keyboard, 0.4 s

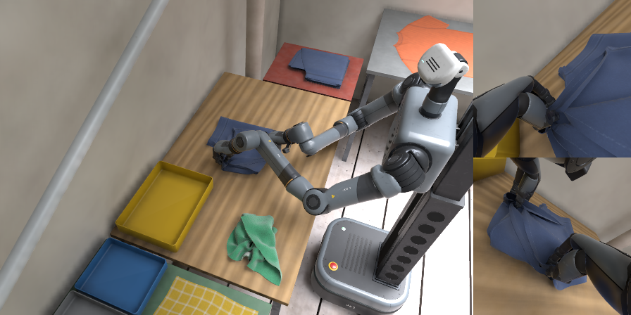R 153 1204 1086, -5 100 3, -74 -6 67, 0, tips 16 41 124, 24 54 125, 6 52 125, -13 48 121. L -57 1200 1047, -6 100 3, 86 7 -50, 0, tips 17 -38 123, 24 -55 124, 6 -54 125, -13 -48 121. Base. Camera 1234, 0 75 66, 100 0 0

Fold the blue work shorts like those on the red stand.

R> a7 r26 w11 q1 j1
